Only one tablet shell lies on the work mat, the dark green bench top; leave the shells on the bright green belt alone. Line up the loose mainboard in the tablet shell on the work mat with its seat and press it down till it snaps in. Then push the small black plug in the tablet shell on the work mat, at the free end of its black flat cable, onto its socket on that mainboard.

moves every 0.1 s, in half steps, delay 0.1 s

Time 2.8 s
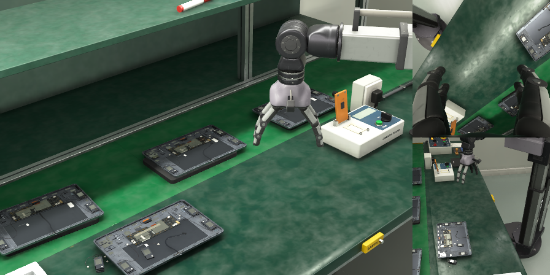C530 R545684574500600500400500508126t518426647i518574647m482574647r482426647e569623568

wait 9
R497500499
R486500497496508501500t500506500i500494500m500494500r500506500
R471500496489516502500t500512500i500489500m500489500r500511500
R455498494485522503500t500511500i500489500m500489500r500511500
R446498491482526505500t500509499i500490499m500490499r500511499
R440496490480530506500t500506500i500489500m500489500r500511500
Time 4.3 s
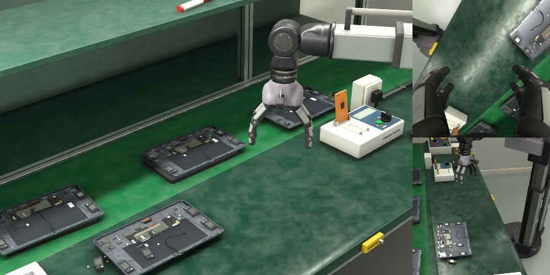C530 R539684573498600493402500519111t518437647i518563647m482563647r482437647e564623571

R440494490478532507500t500505500i500489500m500489500r500511500
R443492491480530509500t500505500i500488500m500488500r500512500
R441490492481530511500t500507500i500489498m500489498r500511498
R443486491482530512500t500508500i500489493m500489493r500511493
R446486491482530512500t500508500i500488487m500488487r500512487
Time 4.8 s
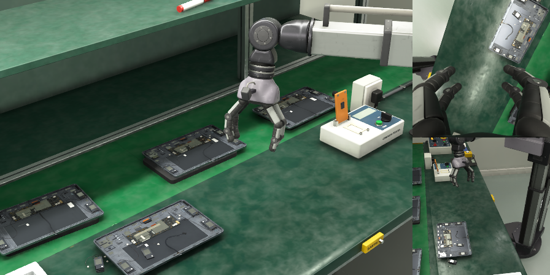C530 R522682570487596477411499546084t518446647i518547646m482547646r482454646e554623577

R446484491483530514500t500509497i500488486m500488486r500512486
R444484492486530515500t500509494i500489491m500489491r500511491
R446482491486530515500t500509491i500489496m500489496r500511496
R446478491487530516500t500510488i500490499m500490499r500510499
R448478492488530518500t500511489i500488499m500488499r500511499
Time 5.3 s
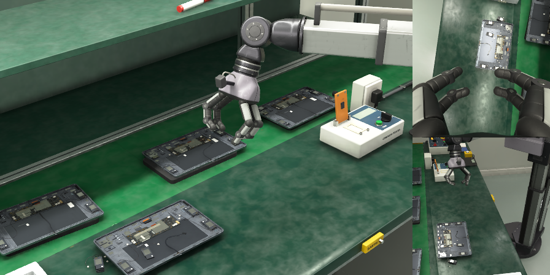C530 R506678567468589469428498570051t518461641i518528631m482528631r482472631e550623579

R450476491488530518500t500509493i500494499m500494499r500506499
R449476489489530520500t500507498i500495500m500495500r500505500
R450474491492530520500t500505500
R452472489492530520500t500505500
R451470488493532522500t500507500
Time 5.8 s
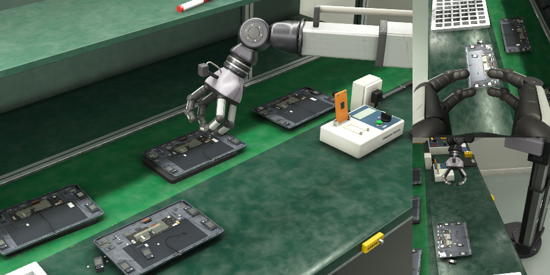C530 R492671564445579473451496587027t518475631i518517631m482517631r482483631e550623575

R451470488495530521500t500507500
R452470489496530519500t500501499i500499499m500499499r500501499
R453468488497530521500t500502499i500495498m500495498r500505498
R452466487499530523500t500502500i500500499m500500499r500500499
R452466487500530522500t500503500i500498499m500498499r500502499
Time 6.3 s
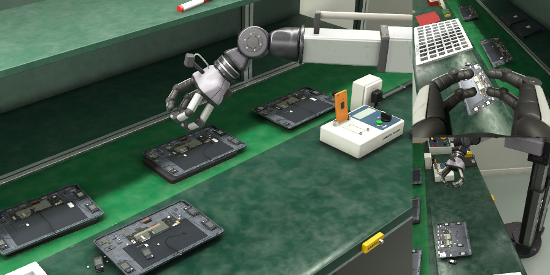C530 R477663561425565488479494598019t518481630i518515630m482515630r482485630e548623564

R452466487502532521500t500501501i500502501m500502501r500498501
R462470487502526518500r500498501
R473476489502518513500
R487486495500510507500
hold
